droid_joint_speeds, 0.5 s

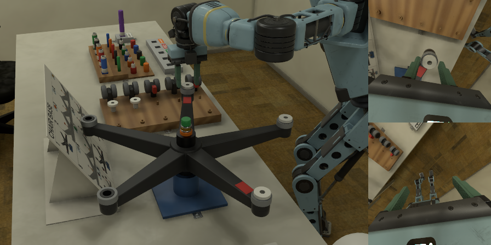R joints 139 35 -73 102 -60 114 -104, 402 -159 454, 0 0 -100, 0 -100 0, 110. L joints 117 64 -95 102 91 -88 -21, 488 375 172, -1 0 -100, -86 -52 1, 46. Torso joints 434. Base. Camera 181 1631 803, 21 -83 -52, -97 -24 0

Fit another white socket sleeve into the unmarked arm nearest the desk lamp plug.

[-0.01, 0.00, 0.00, 0.01, 0.00, -0.01, 0.00, 0.00, 0.15, -0.20, 0.01, -0.20, 0.12, -0.13, 0.18, 0.52, 0.003, 0.000, 0.000, 0.000]
